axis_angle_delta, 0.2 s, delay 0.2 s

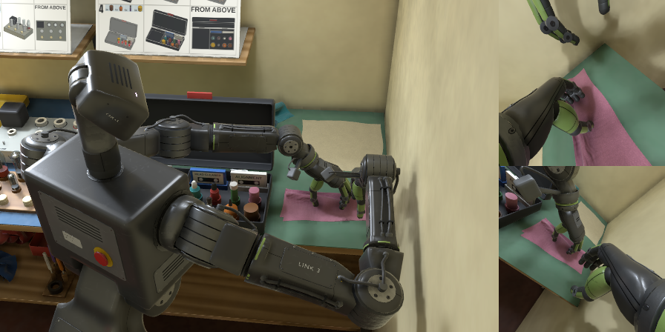R 484 -327 942, 1 0 -100, 85 53 1, 49, tips 14 15 125, 21 79 125, 4 79 126, -12 80 122, -28 82 110. L 548 -217 840, 1 -2 -100, -43 90 -2, 53, tips 15 -13 125, 21 -81 126, 4 -81 125, -13 -82 121, -28 -83 110. Base. Camera -541 -741 1953, 63 45 -63, 56 -83 -4

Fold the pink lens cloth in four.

right position: 0.0 0.0 0.0; gripper: 4.9; thumb: 0.0 0.0 0.0; index: 0.0 0.0 0.0; middle: 0.0 -0.1 0.0; ring: 0.0 -0.1 0.0; little: 0.0 0.0 0.0
left position: -0.1 0.0 -0.2; gripper: 5.3; thumb: 0.0 0.0 0.0; index: 0.0 0.1 0.0; middle: 0.0 0.1 0.0; ring: 0.0 0.1 0.0; little: 0.0 0.0 0.0
base: 0.0 0.0 0.0
